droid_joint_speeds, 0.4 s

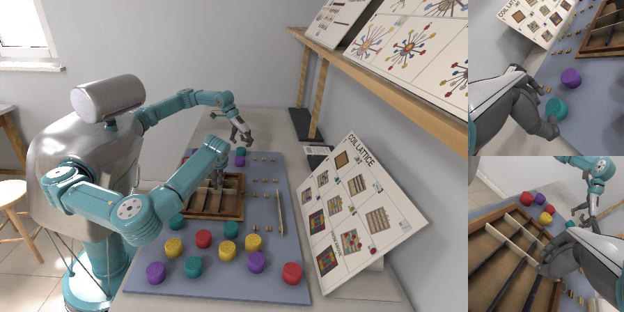R joints 116 29 -76 92 110 -74 -27, 561 -40 64, -1 -4 -100, -1 100 -4, 15, tips 15 31 125, 22 62 126, 5 62 125. L joints 124 61 -87 103 89 -65 16, 627 264 64, 0 0 -100, -88 47 0, 32, tips 15 -14 110, 15 -79 110, 6 -43 75. Torso joints 73. Base. Camera 690 -771 616, -8 86 -51, 100 10 1

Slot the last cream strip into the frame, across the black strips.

[0.21, 0.08, -0.16, -0.22, -0.31, 0.19, 0.72, 0.84, 0.000, 0.000, 0.000, 0.000, 0.000, 0.000, -0.002, 0.002, 0.000, 0.03, 0.02, -0.10, 0.03, -0.01, 0.08, 0.01, 0.66, 0.000, 0.000, 0.000, 0.000, 0.000, 0.000, 0.000, 0.000, 0.000, -0.002, 0.000, 0.000, 0.000]
